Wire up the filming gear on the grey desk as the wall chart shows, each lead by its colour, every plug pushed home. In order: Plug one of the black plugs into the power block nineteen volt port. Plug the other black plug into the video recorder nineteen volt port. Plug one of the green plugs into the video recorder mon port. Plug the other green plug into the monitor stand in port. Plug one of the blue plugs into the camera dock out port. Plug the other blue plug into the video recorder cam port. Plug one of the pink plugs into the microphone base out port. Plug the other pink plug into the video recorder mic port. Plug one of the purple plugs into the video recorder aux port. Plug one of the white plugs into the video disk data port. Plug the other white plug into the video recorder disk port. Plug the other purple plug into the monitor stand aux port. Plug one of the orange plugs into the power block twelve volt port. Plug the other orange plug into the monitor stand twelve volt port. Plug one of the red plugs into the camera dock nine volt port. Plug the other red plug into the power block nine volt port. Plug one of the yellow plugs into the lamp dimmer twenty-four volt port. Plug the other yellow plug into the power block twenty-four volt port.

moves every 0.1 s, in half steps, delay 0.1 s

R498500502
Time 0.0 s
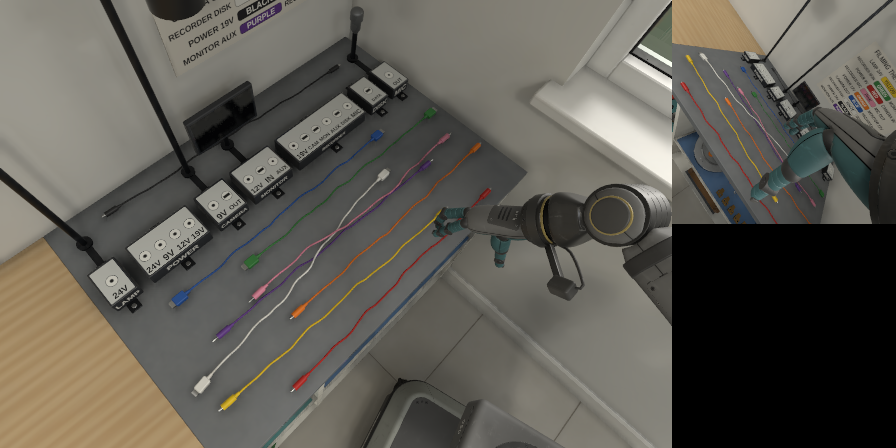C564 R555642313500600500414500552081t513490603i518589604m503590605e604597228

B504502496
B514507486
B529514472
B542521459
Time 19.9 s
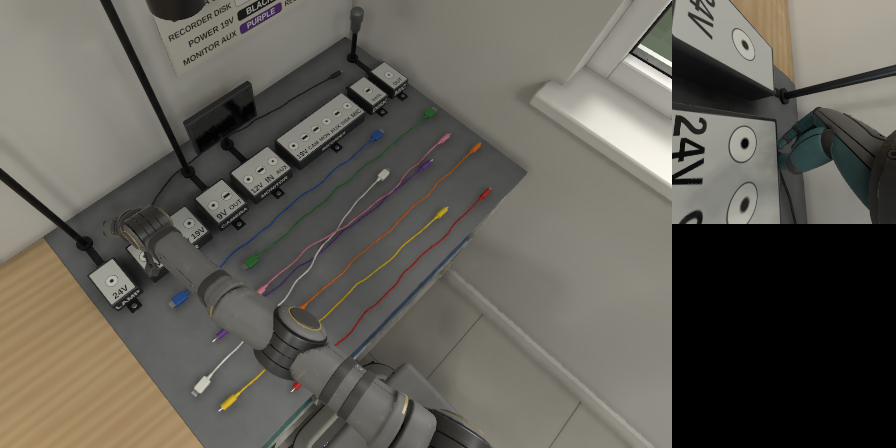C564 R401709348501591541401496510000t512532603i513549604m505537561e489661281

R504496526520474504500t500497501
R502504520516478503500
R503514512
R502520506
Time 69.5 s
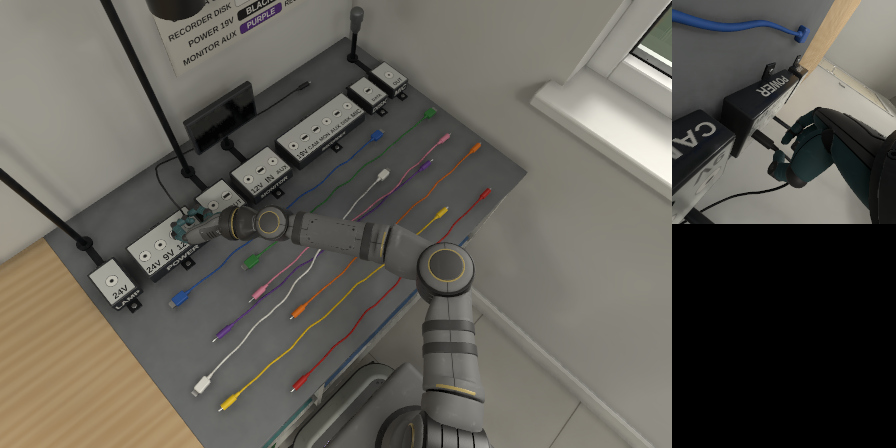C564 R431695350433529568430505429005t515527591i515552592m506537563e550662308

R528460470473516488500
R524460476465522483500
R518460481461526481500
R513464483459528481500
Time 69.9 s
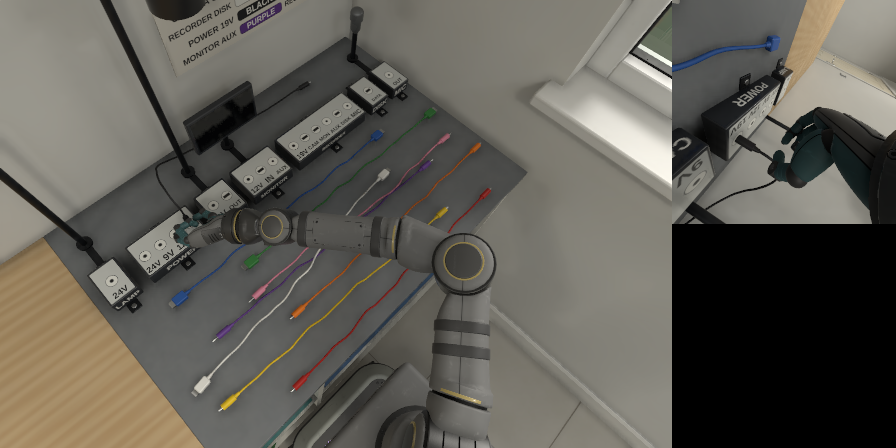C564 R435689345440542569425500434005t515527591i515552592m506537563e553648307

R509466487459532481500
R507468489459534481500
R505470490461536483500
R505470492461536483500
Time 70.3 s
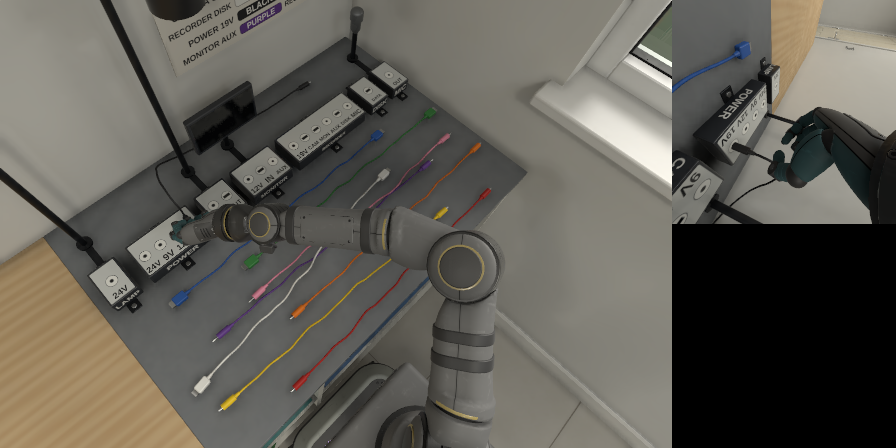C564 R437685343456561566415496448005t515527591i515552592m506537563e547629300

R504470494463538485500
R504472496463540487500
R504472496465542489500
R504472496467542491500
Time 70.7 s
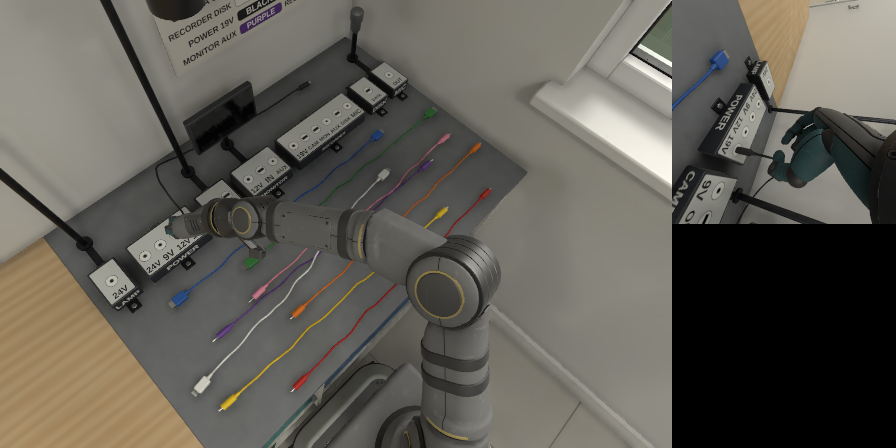C564 R438682342474576559406494466005t515527591i515552592m506537563e538615290

R504472498467544491500
R506472500468544493500
R506472500468546495500
R508474503470546498500
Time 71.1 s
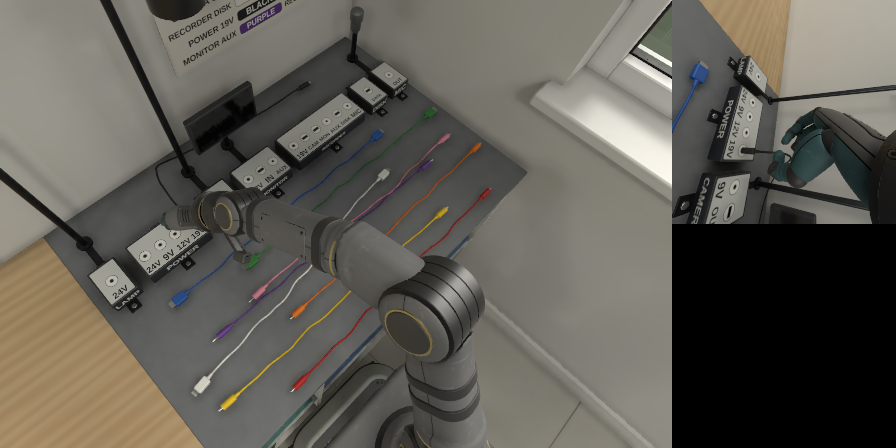C564 R440679341489587549401494489005t515527591i515552592m506537563e529608280

R510474503472546502500
R510476505472546504500
R511478507471546506500
R513478507471548508500
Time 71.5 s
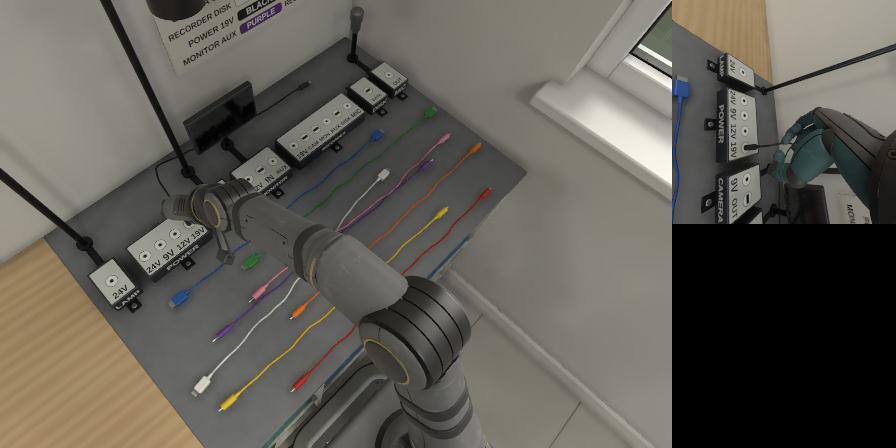C564 R441675341499593536401493514005t515527591i515552592m506537563e523606274

R515478509473548512500
R517478511475546514500
R519478516475544516500
R521478518474544520500
